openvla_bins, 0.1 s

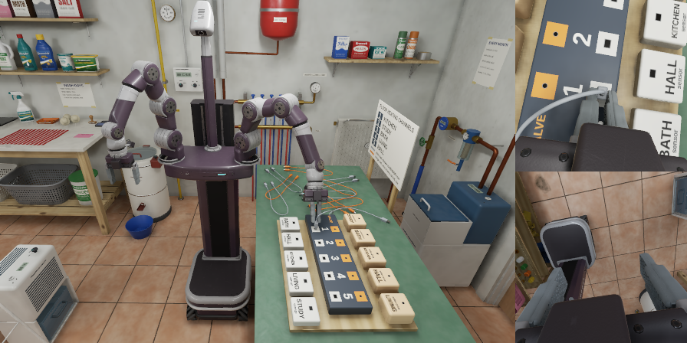R -564 39 1219, -1 88 48, -100 -1 0, 94. L 238 197 1170, 0 100 -9, -100 0 -1, 12. Base. Camera 823, 1 -88 -48

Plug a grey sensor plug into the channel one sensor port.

128 128 128 128 128 128 255 128 130 129 128 128 128 0 128 128 128
